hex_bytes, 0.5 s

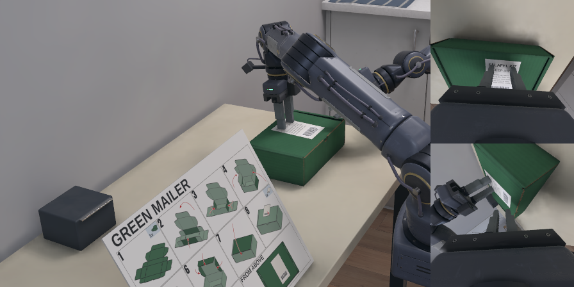R 259 712 1619, -87 40 -29, 47 83 -30, 14. L 134 744 1643, 8 100 -5, 53 0 85, 36. Base. Camera 832, -3 44 90, 100 6 0

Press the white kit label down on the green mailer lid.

89E70B413800800800DED66B7FB79F800800800AC3800800800
